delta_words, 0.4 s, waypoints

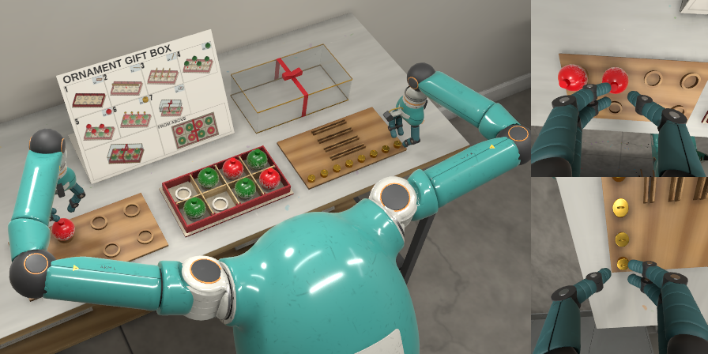R 455 1492 1327, -1 100 2, -46 -2 89, 23, tips 0 -21 145, 12 20 146, -12 19 146. L -409 1431 1005, -3 100 -1, 88 3 47, 22, tips 0 20 145, 12 -20 147, -12 -19 147. Base. Camera 1543, 4 79 62, 100 -5 0

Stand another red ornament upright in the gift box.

R right 0 ccw 1 close 1t500500500i500500500m500501500 L left 7 down 4 near 3 tipaway 0 close 1t500501500i500501500m500500500 B500500500
